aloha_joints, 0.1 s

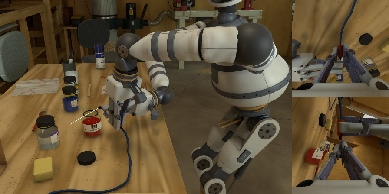R joints 105 -16 60 81 -17 68 16, 492 254 846, 82 58 3, -18 21 96, 4. L joints 148 60 52 98 111 69 156, 465 305 844, 16 -19 -97, 81 59 2, 14. Torso joints 384. Camera 435 974 1209, -7 -91 -40, -100 7 0
[2.582, 1.049, 0.902, 1.707, 1.943, 1.200, 2.716, 0.11, 1.838, -0.279, 1.051, 1.406, -0.289, 1.181, 0.277, 0.03, 0.384]

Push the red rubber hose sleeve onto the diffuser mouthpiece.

[2.580, 1.049, 0.906, 1.708, 1.949, 1.189, 2.713, 0.00, 1.836, -0.286, 1.052, 1.403, -0.291, 1.172, 0.278, 0.00, 0.384]
